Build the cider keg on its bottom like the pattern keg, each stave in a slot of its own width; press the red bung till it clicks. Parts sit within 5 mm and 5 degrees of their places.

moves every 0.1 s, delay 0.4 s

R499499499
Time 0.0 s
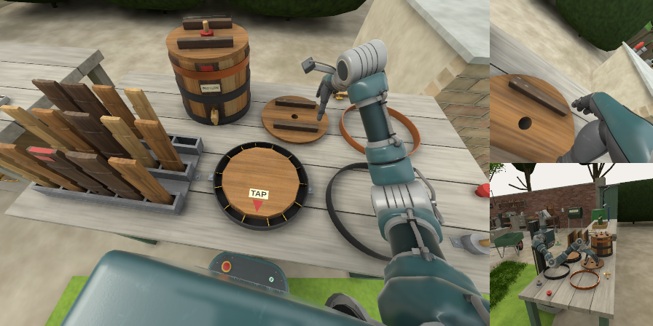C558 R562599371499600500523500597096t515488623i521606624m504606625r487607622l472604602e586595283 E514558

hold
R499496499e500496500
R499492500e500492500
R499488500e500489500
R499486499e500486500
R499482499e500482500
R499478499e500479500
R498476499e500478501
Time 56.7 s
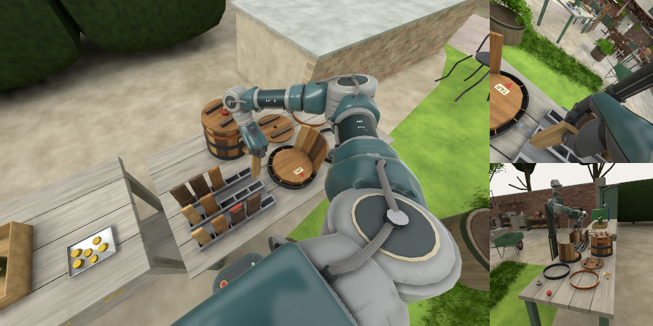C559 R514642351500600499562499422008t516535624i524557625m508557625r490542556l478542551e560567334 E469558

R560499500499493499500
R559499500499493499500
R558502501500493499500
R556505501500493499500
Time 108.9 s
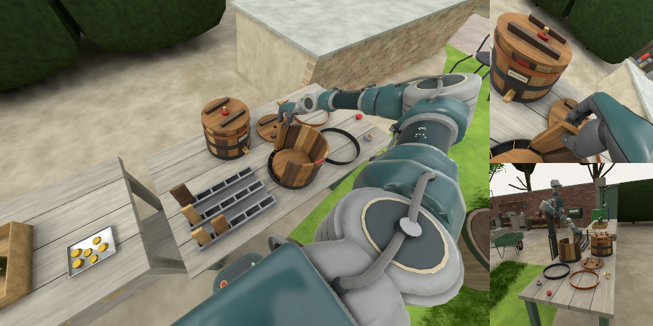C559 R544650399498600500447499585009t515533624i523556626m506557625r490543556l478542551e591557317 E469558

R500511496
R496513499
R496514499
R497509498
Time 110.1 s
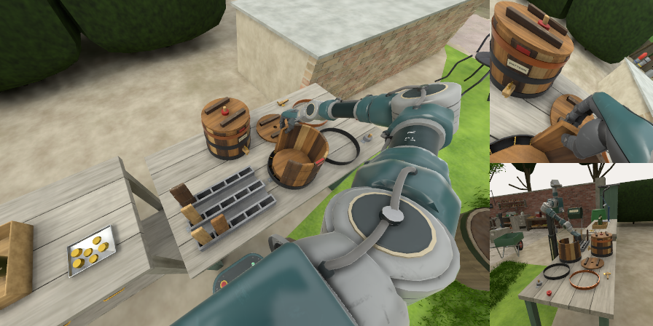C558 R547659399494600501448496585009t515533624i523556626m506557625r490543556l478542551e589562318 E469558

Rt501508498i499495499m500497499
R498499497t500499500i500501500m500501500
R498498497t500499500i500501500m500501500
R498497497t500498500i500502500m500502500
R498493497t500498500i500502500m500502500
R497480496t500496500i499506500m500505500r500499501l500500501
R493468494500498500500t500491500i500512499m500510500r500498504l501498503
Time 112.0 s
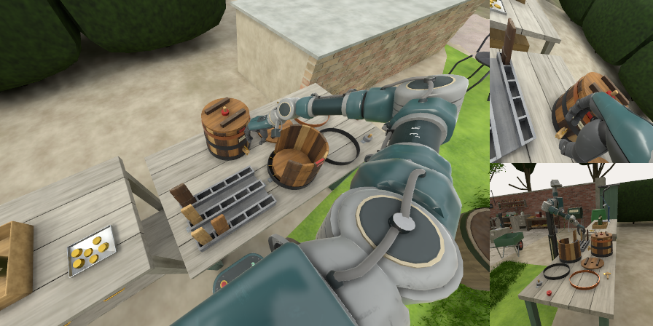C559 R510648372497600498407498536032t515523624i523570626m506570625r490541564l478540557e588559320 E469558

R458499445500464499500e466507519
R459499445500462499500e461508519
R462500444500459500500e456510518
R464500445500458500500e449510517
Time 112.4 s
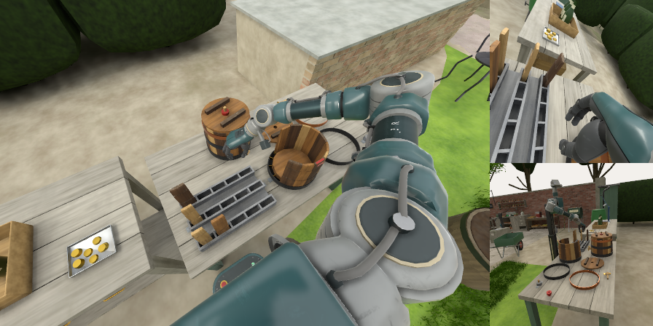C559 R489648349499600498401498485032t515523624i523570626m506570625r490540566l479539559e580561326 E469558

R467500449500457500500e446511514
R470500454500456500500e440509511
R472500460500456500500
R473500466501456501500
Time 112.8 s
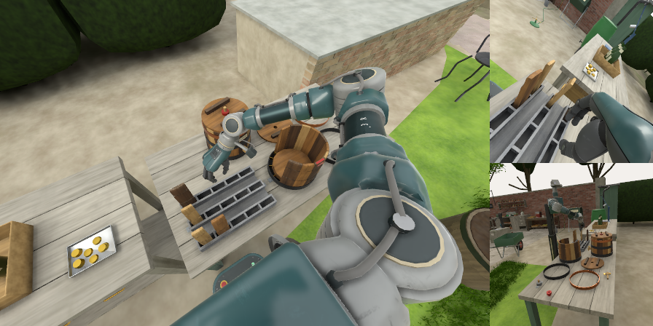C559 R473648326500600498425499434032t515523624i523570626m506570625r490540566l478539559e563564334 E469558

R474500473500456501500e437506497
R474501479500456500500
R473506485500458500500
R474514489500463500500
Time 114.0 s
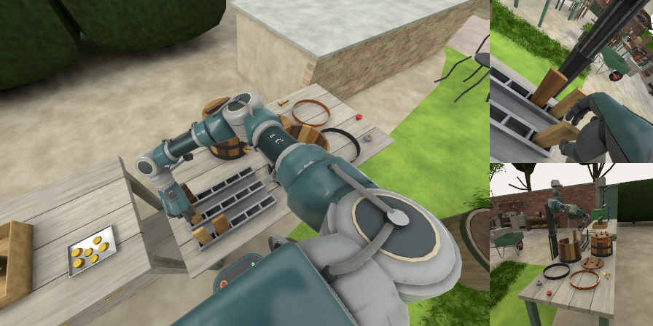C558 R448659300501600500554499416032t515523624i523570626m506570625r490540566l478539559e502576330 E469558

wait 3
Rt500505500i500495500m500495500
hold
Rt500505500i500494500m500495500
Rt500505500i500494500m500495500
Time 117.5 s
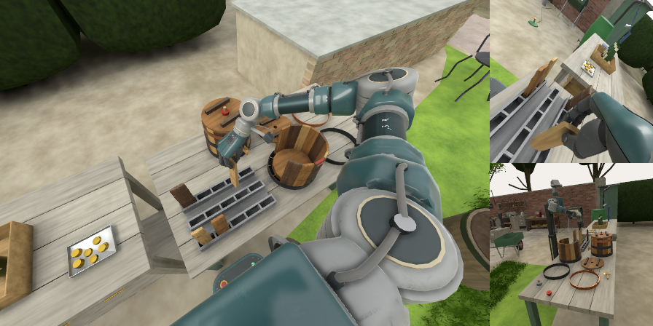C559 R489642341500600498415499447008t515534624i524557625m507557625r490542556l478542551e573561329 E469558

R543500543501532499500
R543501542500530500500e511496491
R540505538500527500500
R535510532501523500500
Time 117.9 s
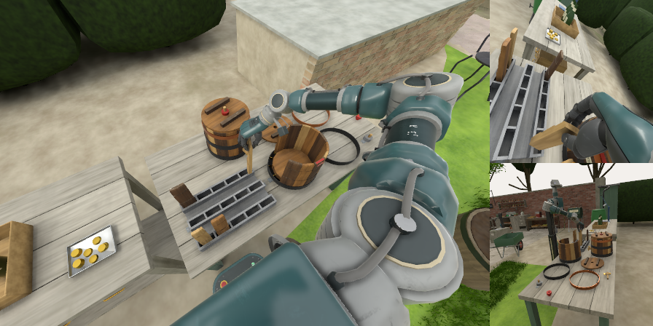C559 R506642361499600498400499494008t515534624i524557625m507557625r490542556l478542551e586558321 E469558

R530514525501519500500
R525513520501516500500
R519510515501513499500
R514507510501509499500
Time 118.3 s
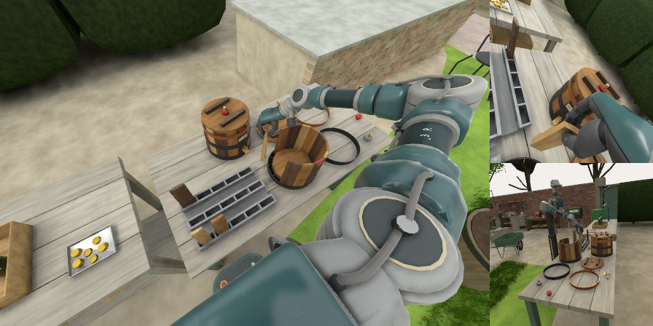C559 R523644379498600498406499535008t515534624i524557625m507557625r490542556l478542551e591557317 E469558

R508503505500505500500
R503501501500502500500
hold
R499499498
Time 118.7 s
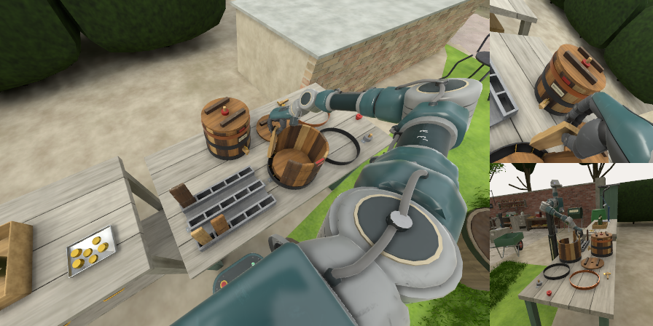C559 R533649387498600499415499553008t515534624i524557625m507557625r490542556l478542551e591558316 E469558

R499498498
hold
hold
R499497498t504523492m499488494l500500499
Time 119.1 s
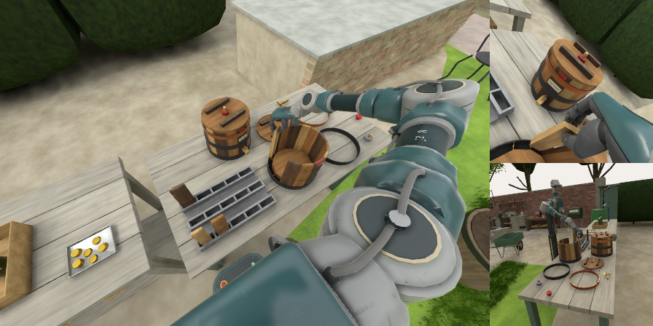C559 R535650389498600499418499557008t515534624i524557625m507557625r490542556l478542551e591559317 E469558

hold
hold
hold
R504500501501502500500
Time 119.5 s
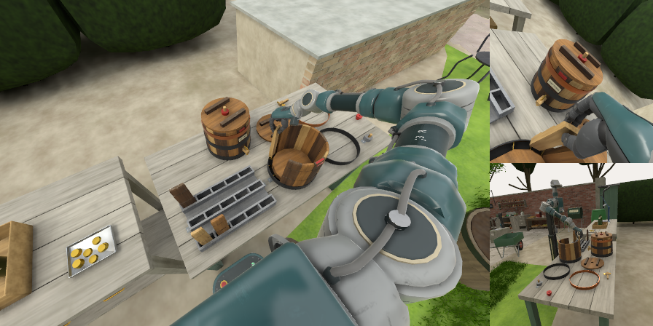C559 R535650389498600499418499557008t515534624i524557625m507557625r490542556l478542551e591559317 E469558

R508503504502503500500
R511506502
R510508498
R505511497
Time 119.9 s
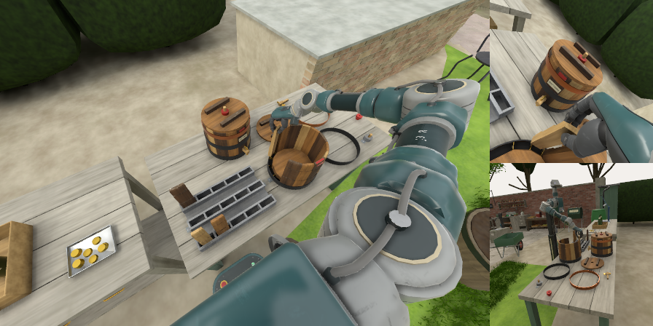C559 R535650389498600499418499557008t516534624i524557625m507557625r490543556l478542551e591559316 E469558

R499513498
R496514498
R497512498
R499507498
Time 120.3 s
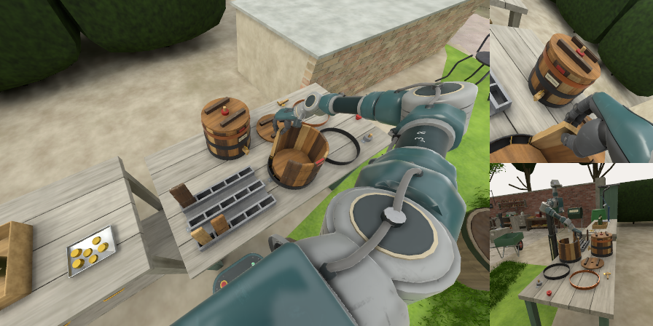C559 R539653390498600501419498559008t516534624i524557625m507557625r490543556l478542551e592560316 E469558

hold
hold
R499501498
Rt502518494i497490497m499491496
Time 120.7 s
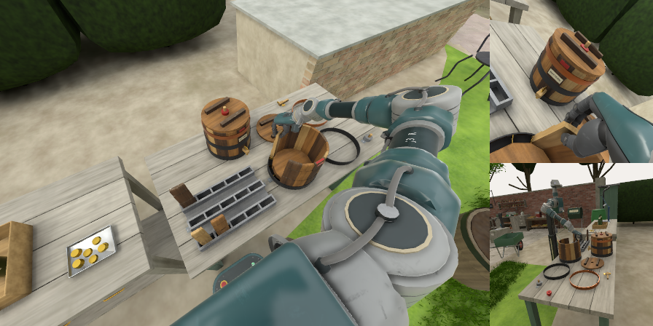C559 R539659390498600501419498559008t516534624i524557625m507557625r490543556l478542551e590563317 E469558

Rt501506498i499497499m500497499
R500500497t500499500i500501500m500501500
R500499497t500499500m500501500
Rt500499500i500502500m500502500
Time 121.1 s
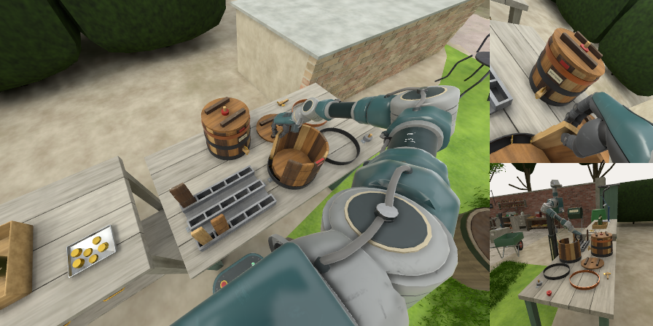C558 R539659391498600501419498559008t516534624i524557625m507557625r490543556l478542551e589563318 E469558

R499497498t500498500i500502500m500502500
R499493498t500495500i500507500m500506500r500499502l500499501
R498479497t500490500i500511500m500511500r500497503e504488498
R494467493500497500500t499493500r500498506l500499504
R480470479501488500500m499505500l501499503
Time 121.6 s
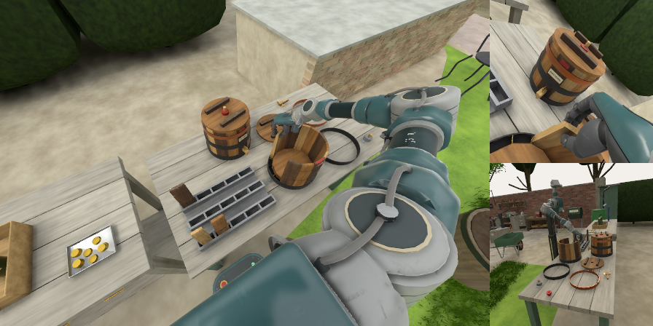C559 R539659390498600501419498559012t516532625i524559626m507559626r490543556l478542551e589563318 E469558

R464483462500479500500t499500500r500500503l501499506
R455492451500473500500r500500502
R454497447499471499500r500500502l501499504
R457500445499469499500r500500502l500500502
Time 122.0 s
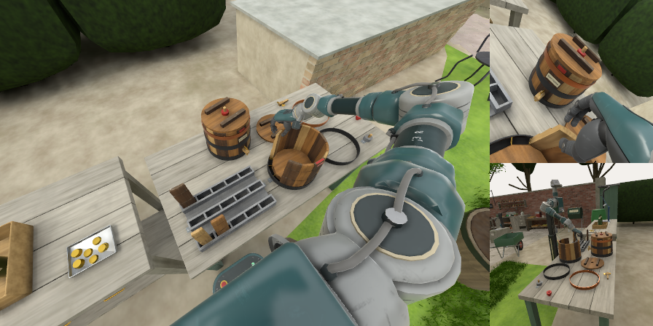C559 R538652390498600501419498558030t516524625i524568626m507569625r490540559l478540552e592559316 E469558

R459500443499468500500r500500502e492502508
R461499442500467500500r500500502l500500501e490500510
R463499441500467500500
R465499439499465500500
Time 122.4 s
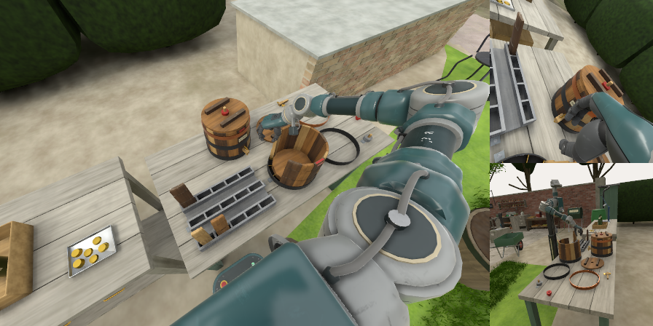C559 R524648375498600501405498531032t515523625i524570626m506570626r490540563l478539558e593558315 E469558

R467500438499463500500
R469500437500461500500
R471500437500459500500e467506522
R474500439499457499500e460506524
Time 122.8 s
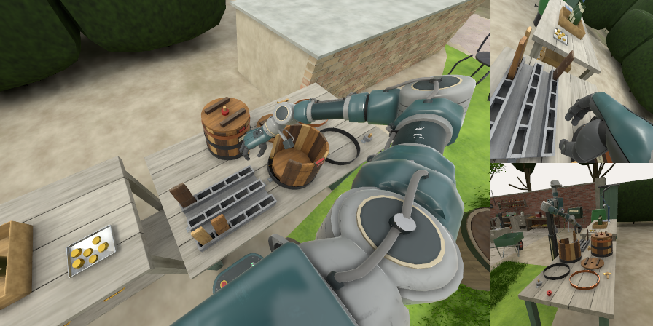C559 R506647348499600500402499479031t515524625i524570626m506570626r490540566l478539559e589558319 E469558

R477500443500456499500e453507524
R479500449500455500500e448508522
R481499455500455500500
R481499462499455500500
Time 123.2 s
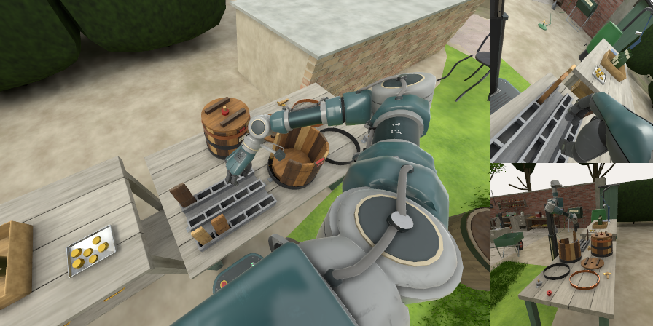C559 R493648323499600500428499430031t515524625i524570626m506570626r490540566l478539560e578561327 E469558

R480501468500456500500e435508511
R479507475500457500500e433507506
R480514481500461500500
R488524488500476499500
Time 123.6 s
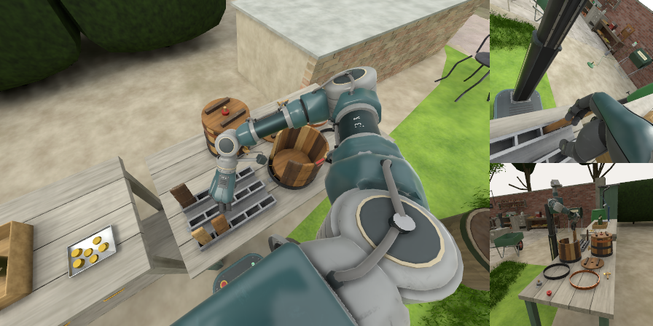C559 R486648304500600500477500403031t515524625i524570626m506570626r490540566l478539560e557565336 E469558

R496530494501491500500
R501522498
R501508499500500500500
hold
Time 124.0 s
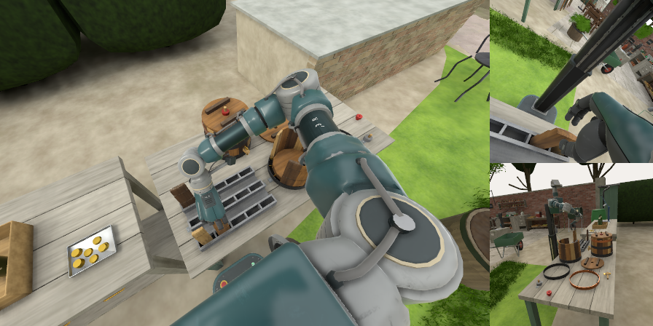C558 R477651291500600499546500411031t515524625i524570626m506570626r490540566l478539560e530569339 E469558

hold
hold
hold
R500500500
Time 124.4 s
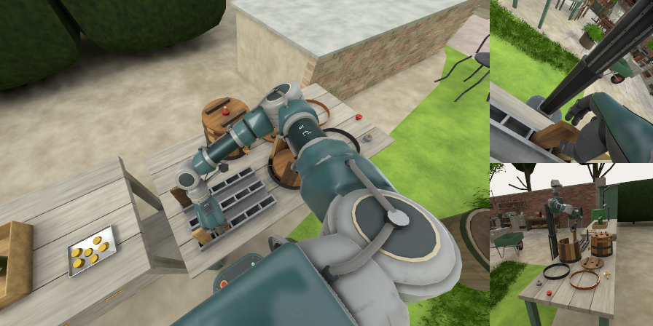C558 R476660290500600500553500415031t515524625i524570626m506570626r490540566l478539560e525574337 E469558

R500501500
hold
hold
hold
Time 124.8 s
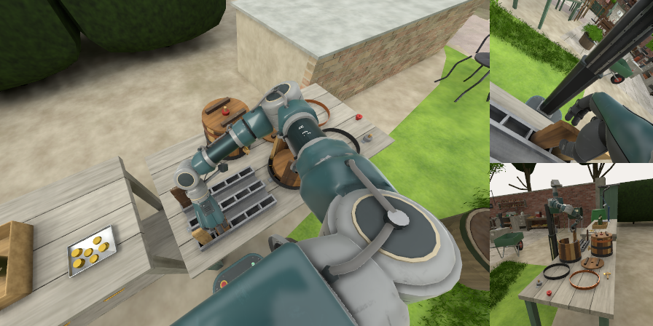C558 R476659290500600500553500415031t515524625i524570626m506570626r490540566l478539560e525574337 E469558

Rt500506500i500493500m500495500
hold
Rt500506500i500493500m500495500
Rt500505500i500493500m500494500
Rt500505500i500493500m500495500
Rt500505500i500493500m500494500
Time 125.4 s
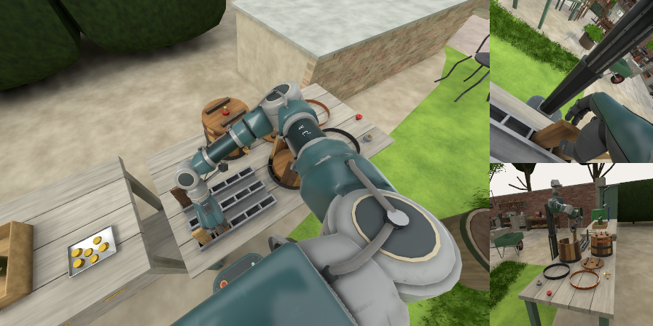C558 R476660290500600500553500415029t515525625i524569626m506569626r490540566l478539560e525574337 E469558

Rt500505500i499494500m500494500
Rt500500499i499498499m500494500
Rt501511497i498493498m500496498r500500499l500500499
Rt502521493i498490496m500494496r500500497l501500497
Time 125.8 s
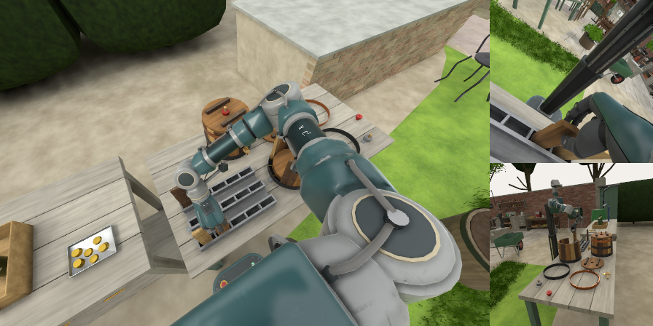C558 R476660290500600500553500415014t515532625i524560626m506561626r490540566l478539560e525574337 E469558

Rt503529489i498487495m499491494
Rt503527489m499490494r500500497
R500492498t504527489i497486494m499488494r500500497l501500497
R499478498t504526490
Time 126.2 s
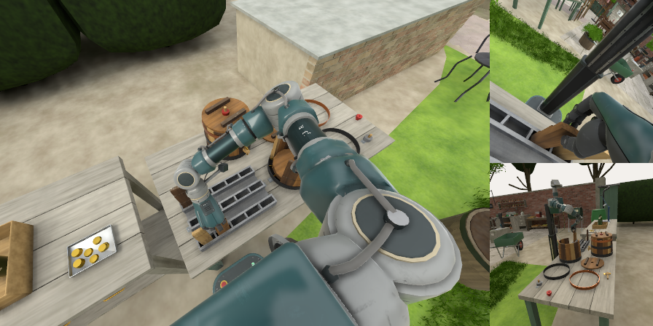C558 R476660290500600500553500415011t515531625i524556626m506557626r490540566l478539559e525574337 E469558

R499466499r500500497e504480505
R500461499500501500500r500500497l500500498e507476506
R506466505500508500500e521480505
R516478515500521500500e544485503
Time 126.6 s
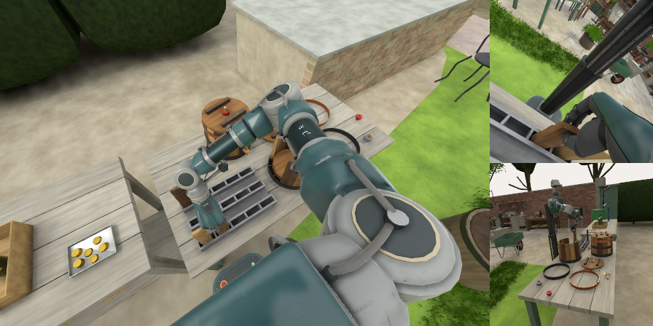C558 R476659290500600500553499415008t514534624i525556626m506558625r491540562l479539556e525574337 E469558

R524490525500531500500t505526490r499501498l500501499e562489499
R527497530500536500500e567493493
R526499534500538500500e566495487
R525500537500538499500r500502499l500501499e562494483
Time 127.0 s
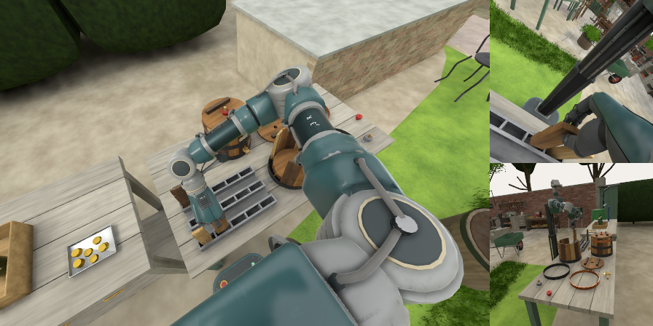C558 R477644291500600500549500413008t514534625i525556626m506558625r491540559l479539553e530565339 E469558

R525500540500538499500e558494479
R526500543500538500500e552492477
R527499546500538500500
R528499549500538500500
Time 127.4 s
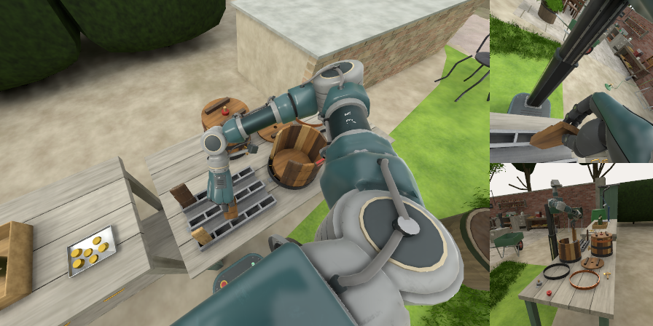C559 R487642303500600500502500400008t514534625i525556626m506558625r490540557l479540552e555562337 E469558

R528499550500537500500
R529500550501536500500
R529499550501534500500
R530499550500533500500
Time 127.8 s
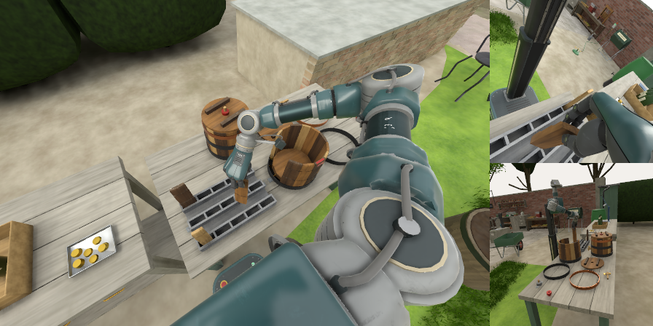C559 R498642322500600498449499414008t514534625i525556626m506558625r490542556l478541551e577559328 E469558

R531500549500532500500
R531503547500530499500
R528506542501527500500e503498498
R525511536501523500500
